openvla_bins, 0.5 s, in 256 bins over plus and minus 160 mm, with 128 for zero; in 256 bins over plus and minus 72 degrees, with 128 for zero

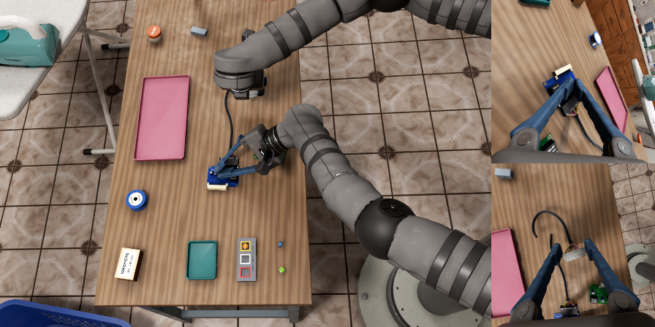R 6 -192 1137, 11 0 99, 99 2 -11, 49. L -61 17 1107, -75 40 52, -58 -78 -24, 0. Camera 1027, -10 -41 -91

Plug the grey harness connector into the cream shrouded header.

106 157 88 122 103 72 80 128 128 128 128 128 128 0
